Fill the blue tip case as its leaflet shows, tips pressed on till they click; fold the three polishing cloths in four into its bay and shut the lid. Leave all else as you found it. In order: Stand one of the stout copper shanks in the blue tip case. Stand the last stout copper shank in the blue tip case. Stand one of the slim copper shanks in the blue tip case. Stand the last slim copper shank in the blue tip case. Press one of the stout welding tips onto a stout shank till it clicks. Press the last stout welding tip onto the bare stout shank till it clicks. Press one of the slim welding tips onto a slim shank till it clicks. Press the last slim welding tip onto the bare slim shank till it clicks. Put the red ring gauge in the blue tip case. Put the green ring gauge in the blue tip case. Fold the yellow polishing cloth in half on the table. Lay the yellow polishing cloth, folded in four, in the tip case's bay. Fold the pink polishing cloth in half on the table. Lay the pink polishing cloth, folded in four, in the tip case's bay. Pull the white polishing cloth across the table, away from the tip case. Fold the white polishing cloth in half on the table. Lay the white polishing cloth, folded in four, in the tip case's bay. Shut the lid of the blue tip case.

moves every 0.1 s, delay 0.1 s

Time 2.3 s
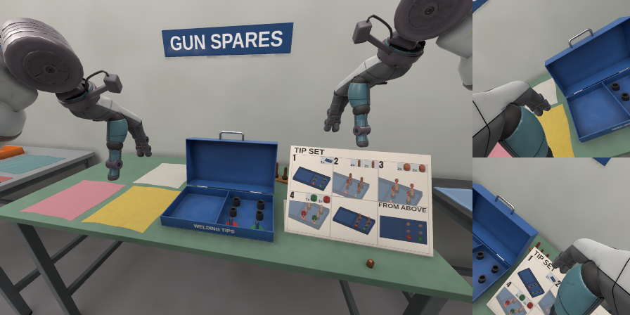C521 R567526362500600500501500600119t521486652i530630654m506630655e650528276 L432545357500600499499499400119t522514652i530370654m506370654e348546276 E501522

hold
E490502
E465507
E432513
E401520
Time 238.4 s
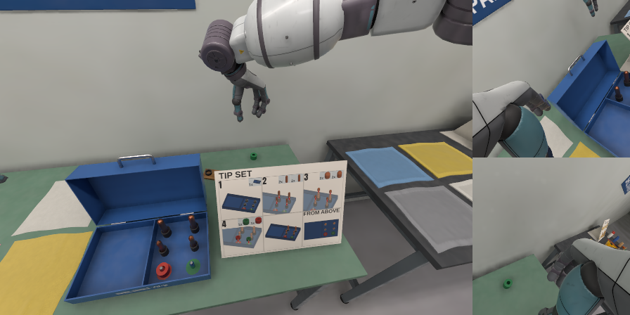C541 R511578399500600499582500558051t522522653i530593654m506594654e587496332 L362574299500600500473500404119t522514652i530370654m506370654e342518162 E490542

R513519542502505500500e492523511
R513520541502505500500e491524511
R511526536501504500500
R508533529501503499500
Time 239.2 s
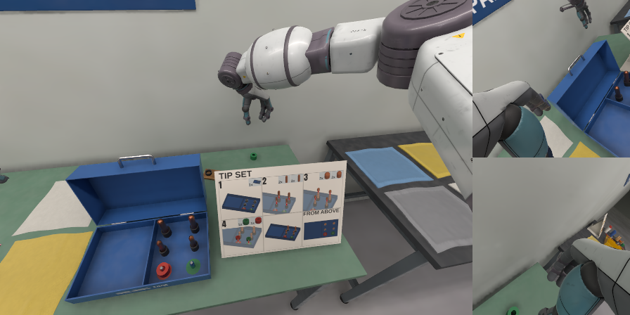C541 R520602428503600500587498549051t522522653i530593654m506594654e578516341 L362574299500600500473500404119t522514652i530370654m506370654e342518162 E490542

R500548509501500499500
R499548505
R499545501
R499538500
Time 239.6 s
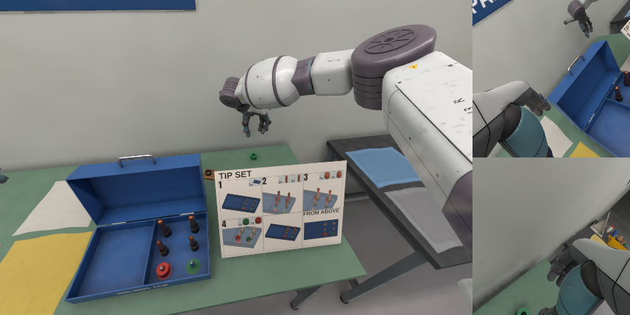C541 R521622432505600500587495549051t522522653i530593654m506594654e572527344 L362574299500600500473500404119t522514652i530370654m506370654e342518162 E490542

R499527500
R499517499
R499508499
hold
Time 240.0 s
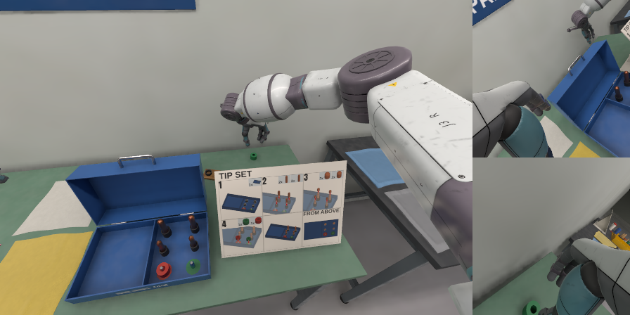C541 R521634432505600500587495549051t522522653i530593654m506594654e570535345 L362574299500600500473500404119t522514652i530370654m506370654e342518162 E490542

hold
hold
R500509500500500499500e496500500
R500518500e494507501
R500523499
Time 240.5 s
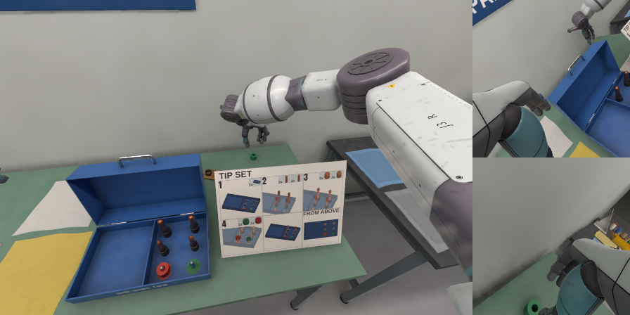C541 R521637432506600501587495549051t522522653i530593654m506594654e569536345 L362574299500600500473500404119t522514652i530370654m506370654e342518162 E490542

R501521501
R501522500
R501521499
R500513499
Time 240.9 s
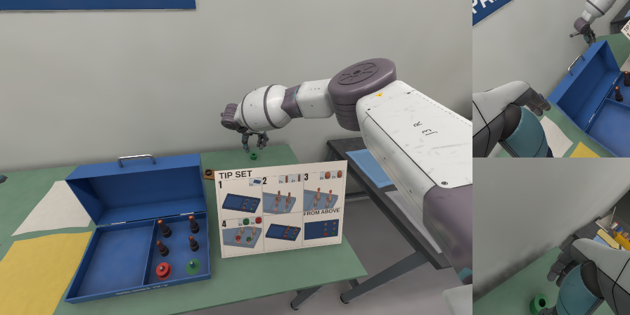C541 R521646432506600500587495549051t522522653i530593654m506594654e567542345 L362573299500600500473500404119t522514652i530370654m506370654e342518162 E490542

R500505500
hold
hold
hold
